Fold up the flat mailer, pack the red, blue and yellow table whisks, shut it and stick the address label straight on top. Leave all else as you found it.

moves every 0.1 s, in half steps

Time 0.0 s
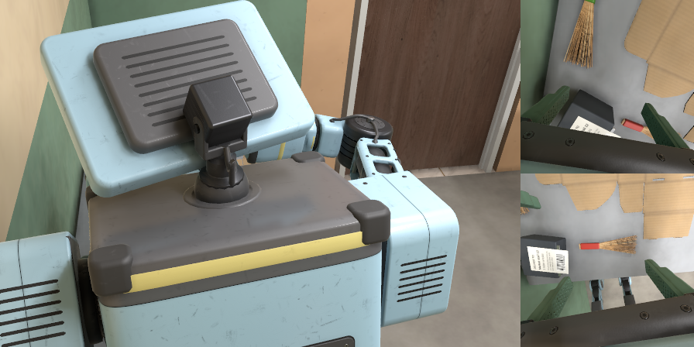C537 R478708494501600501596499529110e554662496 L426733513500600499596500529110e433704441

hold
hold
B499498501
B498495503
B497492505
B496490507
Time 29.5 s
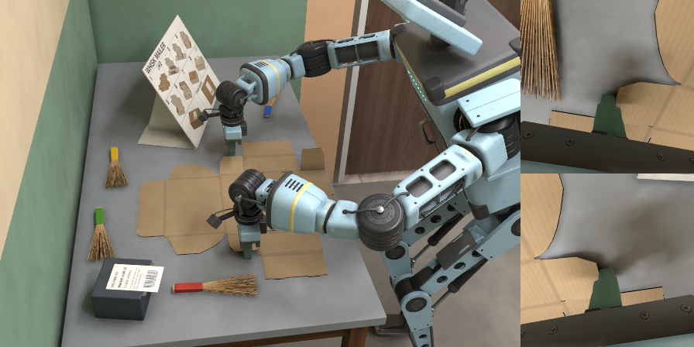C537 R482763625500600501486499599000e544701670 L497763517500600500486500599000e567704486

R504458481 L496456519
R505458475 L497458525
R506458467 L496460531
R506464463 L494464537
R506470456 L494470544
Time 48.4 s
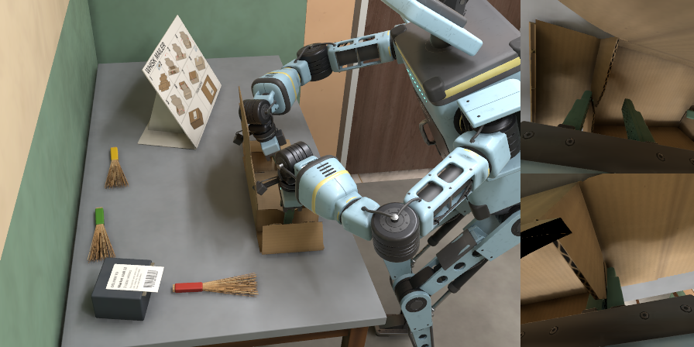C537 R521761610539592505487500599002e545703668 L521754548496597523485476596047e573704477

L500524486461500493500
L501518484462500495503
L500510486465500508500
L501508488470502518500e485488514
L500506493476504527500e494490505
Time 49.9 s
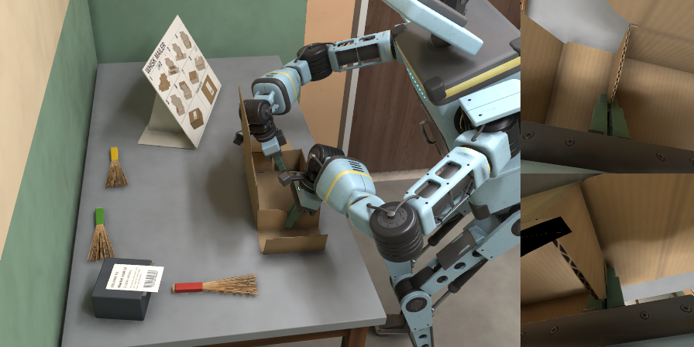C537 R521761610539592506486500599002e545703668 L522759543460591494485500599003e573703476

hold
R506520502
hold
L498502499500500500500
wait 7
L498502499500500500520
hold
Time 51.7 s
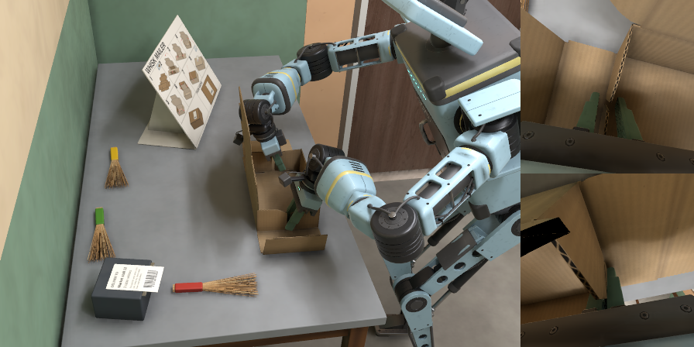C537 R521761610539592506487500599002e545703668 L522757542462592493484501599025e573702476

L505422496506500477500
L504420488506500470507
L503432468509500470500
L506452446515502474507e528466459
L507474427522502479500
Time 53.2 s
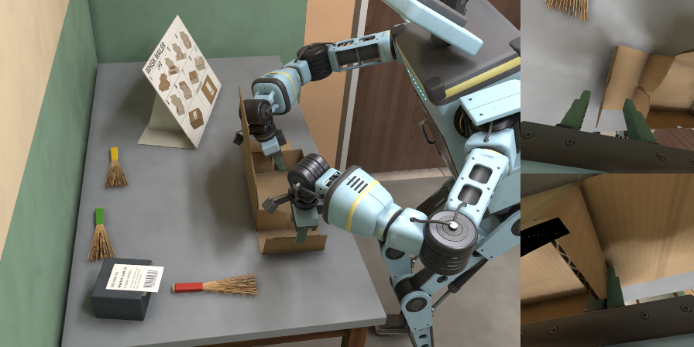C537 R521761610539592505487500599002e545703668 L526739515495596526485473595049e592691457

L496562512507500500500
L497572515504500501496e501524506
L496560517502500501500e494518508
L496536512500500500496
hold
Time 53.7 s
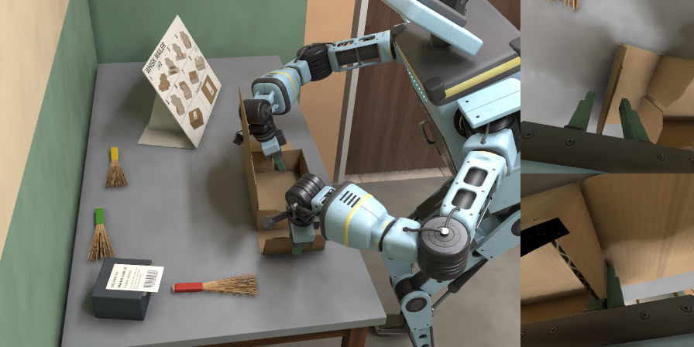C537 R521761610539592505487500599002e545703668 L526753518495596529485471594038e591697459

L498500499500500500496
hold
L498500499500500500496
hold
L497502501500500500496
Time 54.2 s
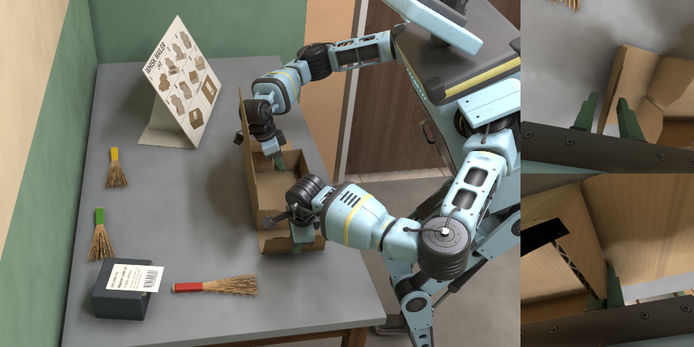C537 R521761610539592505487500599002e545703668 L526753518495596529485471594026e591697458

L499502502
L499502502500500500496
hold
L498500499500500500496
hold
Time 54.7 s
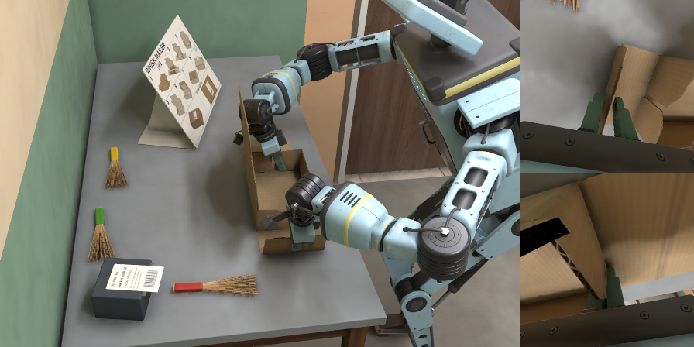C537 R521761610539592505487500599002e545703668 L526753518495596529485471594018e591697459

L498500499500500500496
hold
L499502502501500498496
hold
L498502499500500500497
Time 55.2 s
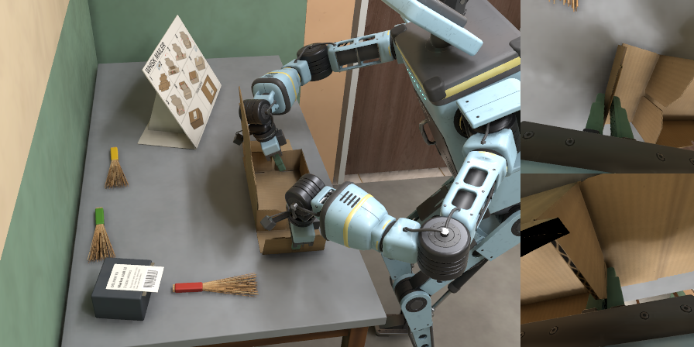C537 R521761610539592505487500599002e545703668 L526753518495596529485470594005e591697459

hold
L498502499500500500497
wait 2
L499500502
hold
L499500502500498500506
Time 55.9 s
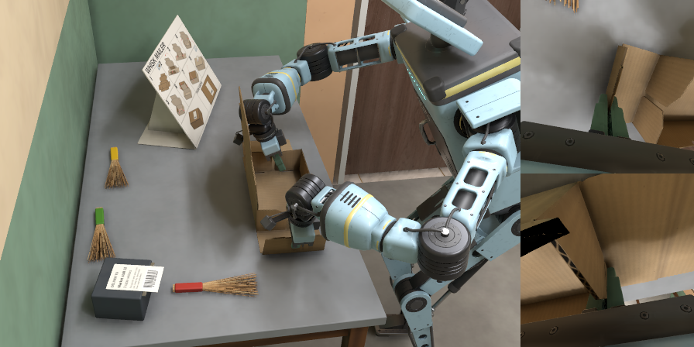C537 R521761610539592505487500599002e545703669 L526753518495596529485471595002e591697458

hold
hold
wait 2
L498490503494500498500
L496476509485500497500
L496462517476498496500
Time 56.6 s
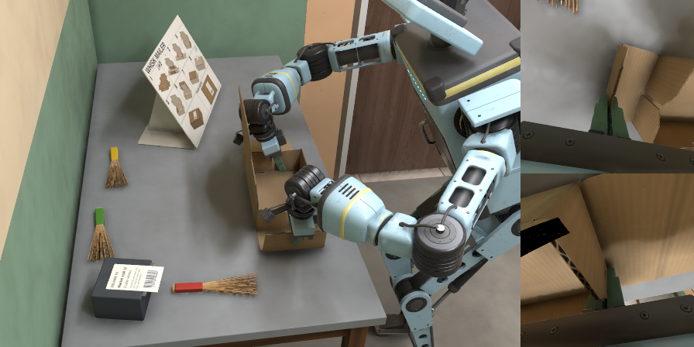C537 R521761610539592505487500599002e545703669 L526751519496597523485476596002e589696460

L494456523472498495500
L492454533470500494500
L489454541469500493500
L489458548467500494500
L490464554469500496500e429470570
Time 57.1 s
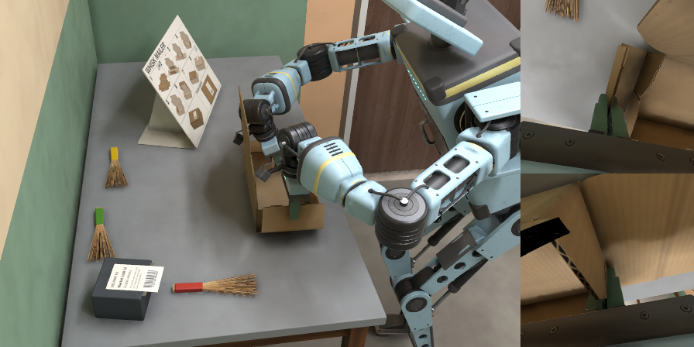C537 R521761610539592505487500599002e545703669 L524738529502599490485510598003e572690472

L488472560469500496500e429454577
L487480561469498496500e432446587
L488488560469498496500e441444588
L487494554473500496517e454448585
L490498535484500499500e474468555
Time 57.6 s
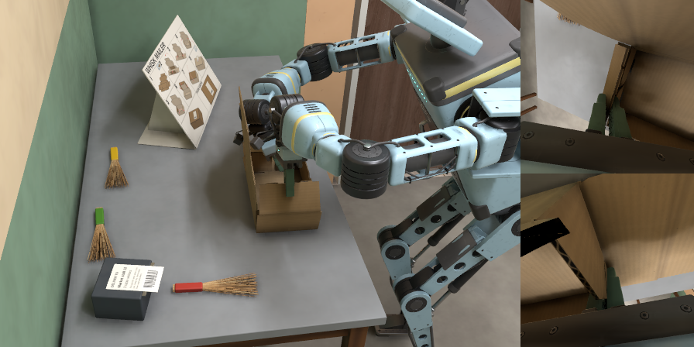C537 R521761610539592505487500599002e545703668 L522733543506593463486537592014e556677495

hold
hold
L499500494506500499510
L502478472525500503500e530474436
L507456444544500506496e561462387
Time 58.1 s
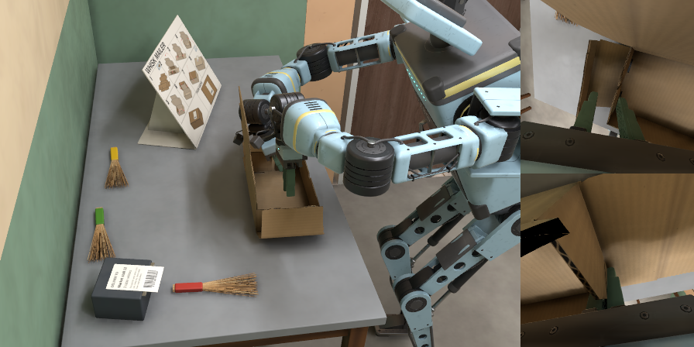C537 R521761610539592505487500599002e545703668 L522730540504596474485527595030e557674492

L511452425552498509500
L512468423555498509496
L513498421553500508496
L511520420550500508500
L510548426550500508496
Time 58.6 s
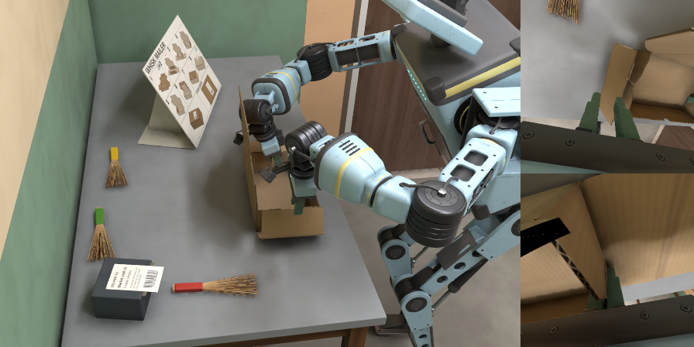C537 R521761610539592505487500599002e545703669 L526727519496598522484478596018e584677460

L509568438549500507500
L506582456544500506496
L502588472541500507500e554532479
L501596488540500506496
L498594496534500507500
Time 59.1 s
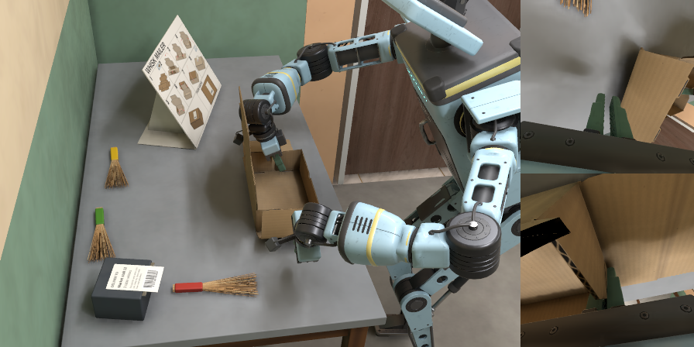C537 R521761610539592505487500599002e545703668 L527750510491581558487442580009e601687451

L497562501519500504497
hold
L498500503500500500497
hold
hold
L498502499500500500500
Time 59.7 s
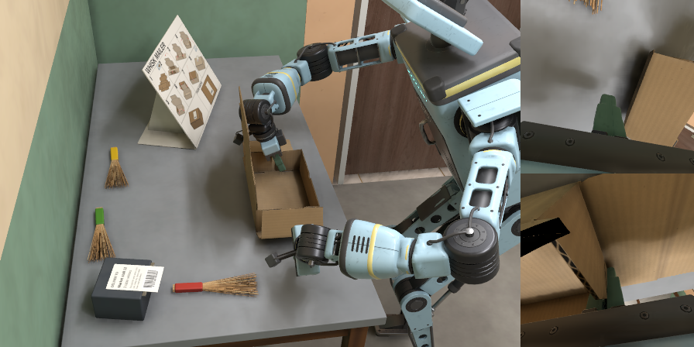C537 R521761610539592505487500599002e545703669 L527755511490578562488437577000e602691452

L496508524
L488518567503500499500
L485512585504500501500
L489490565
L490470546
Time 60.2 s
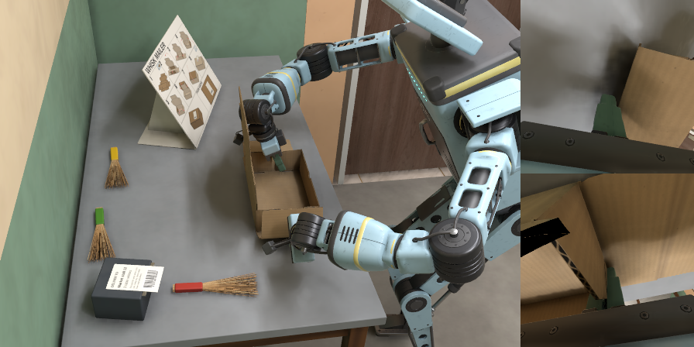C537 R521761610539592505487500599002e545703668 L525757524490576564488436575000e596694455

L490460546e477484508
L490462556
L488470560
L489478551
L493476527
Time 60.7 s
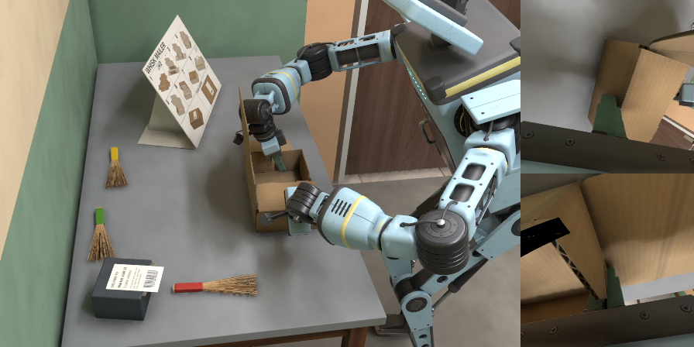C537 R521761610539592504487501599002e545703669 L523748538489577563488436576000e589692459

L496476512498500499524
L497486508494500498500
L495498514488500499540
L494506523484500499536
L494516540476502496530
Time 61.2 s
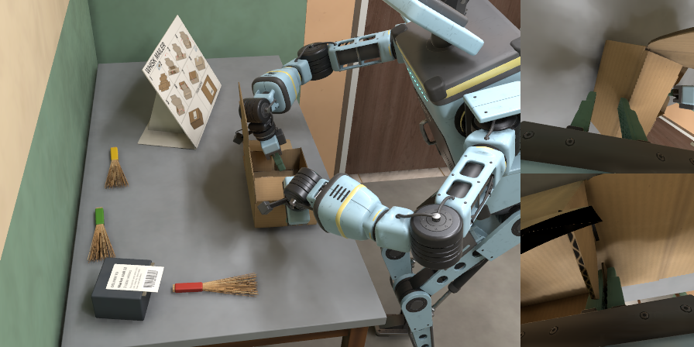C537 R521761610538592503487502599004e545703670 L522745539490582556486443581041e586689460

L495526557469502493500e431486550
R508520488502502494497 L497538561464504492500e423486561
R507520483497502493497 L500550553462504491500
R506518480495504494496 L504554539462504491494
L510568524461504490500
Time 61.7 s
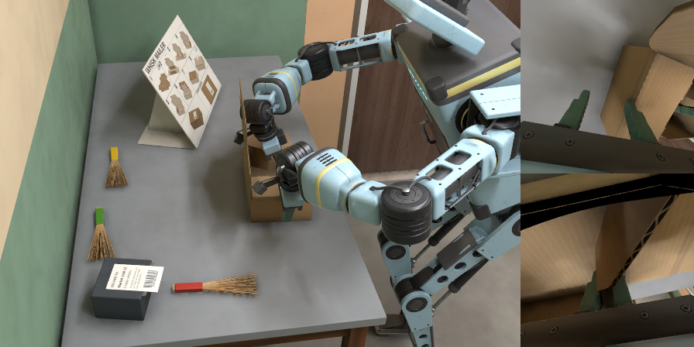C537 R521761612538592509485497599015e545703669 L519747545493595529484470594047e572684471

R494504501500500500494 L494504498501500498505
R493504503500500500494 L494504501504500501500
hold
hold
R503504492497504501495
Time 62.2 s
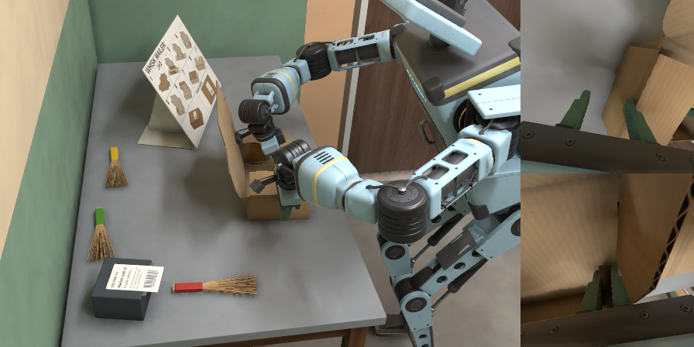C537 R520761613538592511484495599013e545702669 L518747544493595529484470594051e572684471

hold
hold
hold
R501504496495496497504 L498510499504514498500
R499506497493490495500 L496516488508524496500
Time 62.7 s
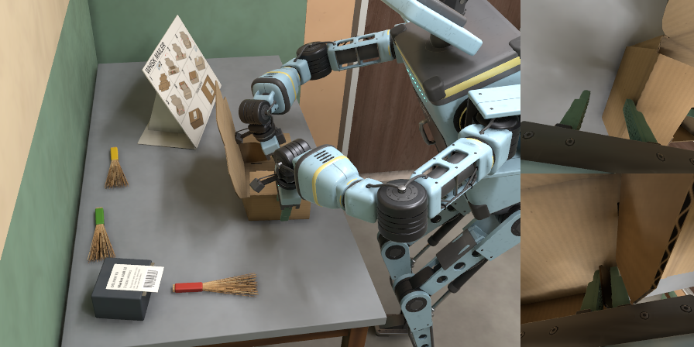C537 R520761613538592512482495598011e545702669 L518747544494595529487470595052e572684471

R499508502492486494500 L498520474512518496500
R499512504493484493504 L501522464517506500500
R499516509497482491504 L502532455520500502500
R497518508498482492504 L504540449523500502510
R501520506497490491504 L504522442526500501500
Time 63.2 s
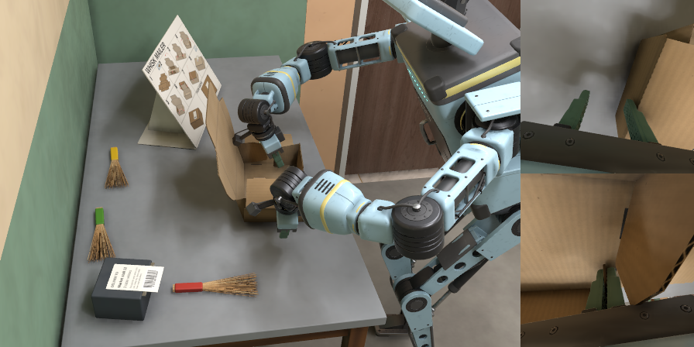C537 R519761614537592514467499594003e544701668 L519754534497589545494455589059e580691465

L502496438528500502531e548506465
R501518506497498493504 L498460457528500502500
L499436484526500501534
L497416518526500501500
L494414540523500502500
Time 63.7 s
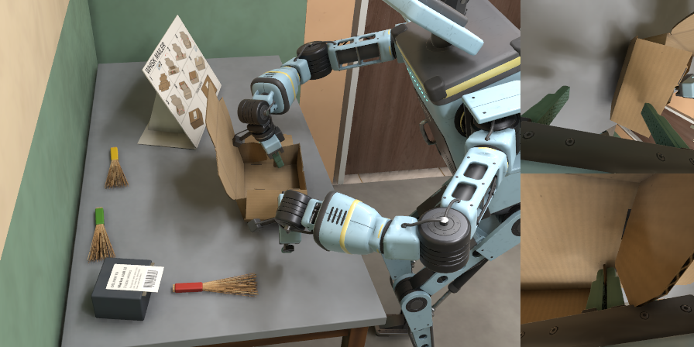C537 R519761614538592514466500594002e544701668 L519742526495576565495434575110e590690458

L494444533514500500500
L496480512
hold
L497502501
L493498503496502499495
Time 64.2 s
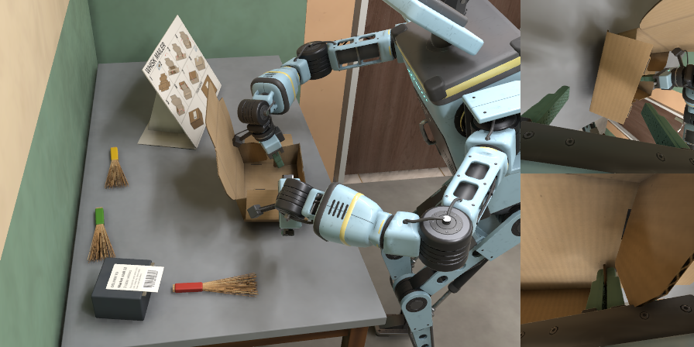C537 R519761614538592514466500594002e544701668 L519735530495571570495430571110e590689458

R501516503499500494500 L472476512479504502500
R502514501 L451454525461506504495e431446540
R501512498498502496500 L447454541451504505500
R503510499 L452470555447500507495
R502508497497502498500 L461488560447498507500
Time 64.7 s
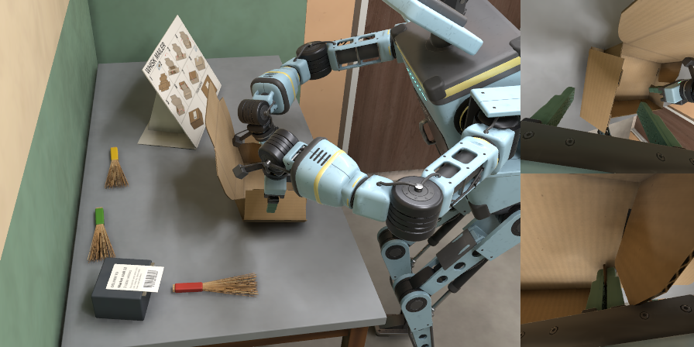C537 R519761614537592514467499594002e544701668 L509726539494590543500457590095e573678469

R502506497 L462496561447496507495
R504506498 L466508559445496508500
L471522553450496509495
L482552534467496506500e463494571
L491576513486498503495
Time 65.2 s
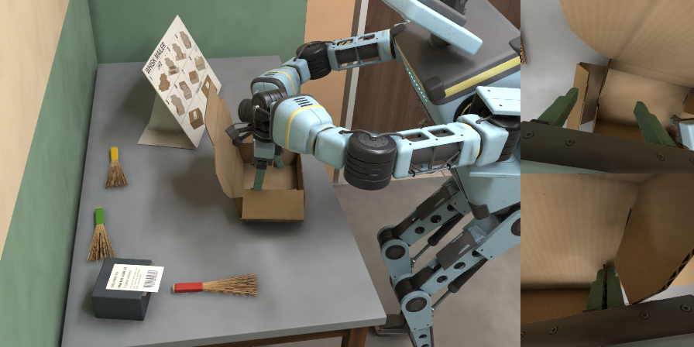C537 R519761613537592513467500594002e544701668 L501730553487599500497500600085e557670494

L497572501
L501554498500500500495
L502534501
L503522502502500501495
L509516501
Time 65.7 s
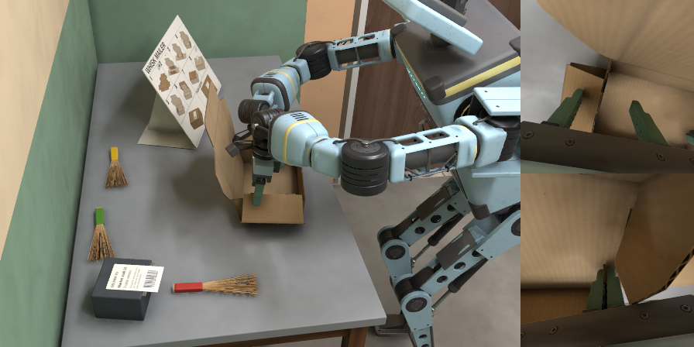C537 R519761613537592514467499594002e544701667 L501743553486599498497501600070e556676495

L514512500500500500495
L517512500
L519514501501500498495
L516518501
L512520504502500497495
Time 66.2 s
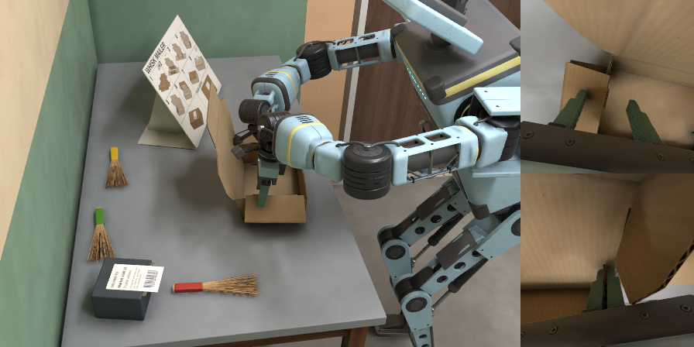C537 R519761614536592514466499594003e544701668 L504744553485599498498502600061e557677493

hold
L508520506503500495495
hold
L508522506505498496495
hold
